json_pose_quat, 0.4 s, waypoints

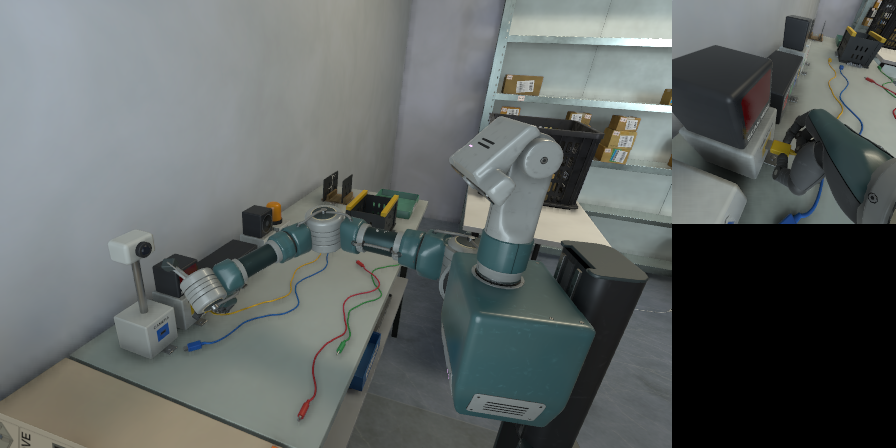R 669 -165 39, 45 -13 -88, -22 -98 4, 6, tips 17 32 106, 18 61 108, 6 45 63, -10 42 56, -22 41 51. Base. Camera 252 550 630, 12 -91 -39, -99 -15 5
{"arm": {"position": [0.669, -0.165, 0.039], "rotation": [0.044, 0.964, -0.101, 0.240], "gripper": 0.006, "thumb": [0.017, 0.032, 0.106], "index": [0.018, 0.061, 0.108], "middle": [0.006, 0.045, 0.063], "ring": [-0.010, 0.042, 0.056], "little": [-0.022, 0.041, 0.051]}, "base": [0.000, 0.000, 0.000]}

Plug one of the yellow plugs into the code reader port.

{"arm": {"position": [0.671, -0.165, 0.039], "rotation": [0.044, 0.964, -0.103, 0.240], "gripper": 0.000, "thumb": [0.019, 0.035, 0.104], "index": [0.019, 0.054, 0.105], "ring": [-0.010, 0.043, 0.056], "little": [-0.021, 0.041, 0.051]}}
